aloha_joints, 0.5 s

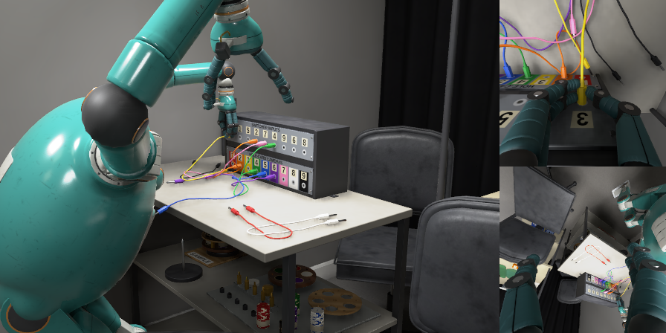R joints 108 128 -29 103 139 -115 -116, 277 -404 392, 25 25 -94, -83 55 -7, 126, tips 0 -75 146, 12 74 147, -12 74 147. L joints 127 97 -98 67 106 -92 -78, 514 570 153, 2 1 -100, -28 96 0, 7, tips 0 12 144, 12 -11 146, -12 -13 146. Torso joints 366. Base. Camera -17 -1315 490, 30 92 -23, 95 -31 0
[2.219, 1.698, -1.718, 1.171, 1.845, -1.609, -1.362, 0.05, 0.000, 0.012, 0.144, 0.012, -0.011, 0.146, -0.012, -0.013, 0.146, 1.890, 2.237, -0.503, 1.791, 2.425, -2.014, -2.023, 1.00, 0.000, -0.075, 0.146, 0.012, 0.074, 0.147, -0.012, 0.074, 0.147, 0.366, 0.000, 0.000, 0.000]

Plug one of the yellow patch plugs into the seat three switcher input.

[2.223, 1.730, -1.708, 1.224, 1.832, -1.596, -1.336, 0.00, 0.000, -0.016, 0.127, 0.012, 0.012, 0.135, -0.012, 0.011, 0.134, 1.891, 2.238, -0.504, 1.791, 2.425, -2.015, -2.024, 1.00, 0.000, -0.075, 0.146, 0.012, 0.074, 0.147, -0.012, 0.074, 0.147, 0.366, 0.000, 0.000, -0.001]
